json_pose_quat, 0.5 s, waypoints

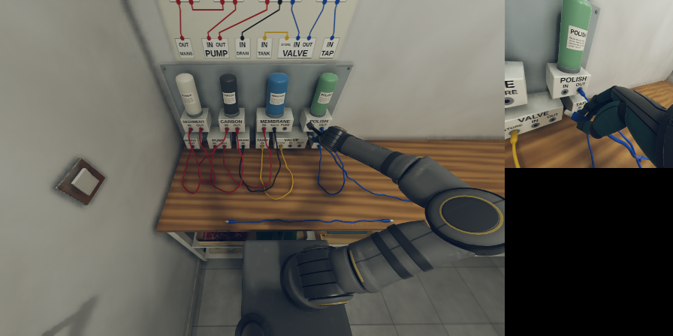R 552 -119 1045, 45 25 -86, 60 -80 8, 8, tips 14 29 104, 20 50 105, 6 51 105. Base. Head 0 52. Camera 14 158 1539, 61 0 -79, 0 -100 0
{"arm": {"position": [0.552, -0.119, 1.045], "rotation": [0.047, -0.910, -0.316, -0.263], "gripper": 0.008, "thumb": [0.014, 0.029, 0.104], "index": [0.020, 0.050, 0.105], "middle": [0.006, 0.051, 0.105]}, "base": [0.000, 0.000, 0.000], "head": [-0.001, 0.909]}

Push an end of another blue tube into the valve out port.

{"arm": {"position": [0.570, -0.110, 1.044], "rotation": [0.018, -0.954, -0.127, -0.272], "gripper": 0.000, "thumb": [0.015, 0.043, 0.099], "index": [0.019, 0.044, 0.103], "middle": [0.005, 0.044, 0.102]}}
